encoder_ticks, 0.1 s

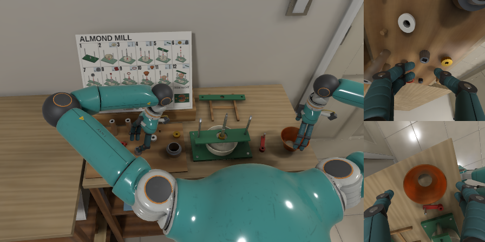R joints 99 103 -63 132 104 -85 -105, 383 -308 91, 0 1 -100, -94 34 0, 126, tips 0 -73 146, 12 71 146, -12 71 146. L joints 127 79 -98 126 -81 99 -90, 392 297 71, -14 42 -90, -95 -33 0, 38, tips 0 28 146, 12 -27 147, -12 -27 147. Torso joints 369. Base. Camera -191 207 890, 63 -8 -77, -9 -100 2
3169,3216,1336,3547,3232,1081,848,126,0,-73,146,12,71,146,-12,71,146,3488,2944,932,3478,1125,3178,1022,38,0,28,146,12,-27,147,-12,-27,147,369,0,0,2048

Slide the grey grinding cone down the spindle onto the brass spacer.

3169,3216,1336,3547,3232,1081,848,126,0,-72,146,12,71,146,-12,71,146,3464,2938,926,3479,1101,3157,1034,38,0,28,146,12,-27,147,-12,-27,147,368,0,0,2048
